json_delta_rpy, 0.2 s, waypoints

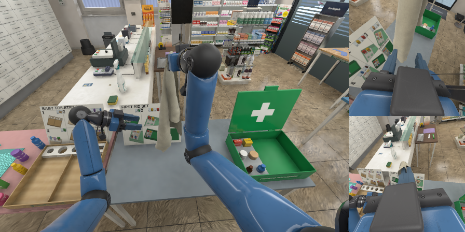R 629 -44 1444, 91 25 -34, 26 -96 -1, 2. L 585 130 1176, 27 -82 -50, -95 -31 0, 50. Base. Camera 113 -6 1647, 73 -6 -68, -8 -100 0

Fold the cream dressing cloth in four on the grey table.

{"right": {"position": {"x": -0.1, "y": -0.1, "z": 0.2}, "rotation": {"roll": 0.0, "pitch": 0.0, "yaw": -0.1}, "grip": 0.00}, "left": {"position": {"x": 0.0, "y": 0.0, "z": 0.1}}, "base": {"forward": 0.0, "left": 0.1, "turn_left": 0.0}}
